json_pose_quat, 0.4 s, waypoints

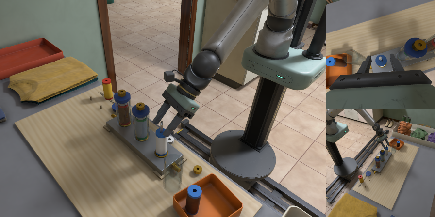R 779 39 161, 61 -15 -78, -24 -97 0, 53. Base. Camera 1174 450 688, -54 -56 -63, -73 69 1
{"arm": {"position": [0.779, 0.039, 0.161], "rotation": [0.041, 0.936, -0.114, 0.329], "gripper": 0.053}, "base": [0.000, 0.000, 0.000]}

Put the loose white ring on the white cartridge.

{"arm": {"position": [0.760, 0.029, 0.184], "rotation": [0.032, 0.969, -0.077, 0.234]}}
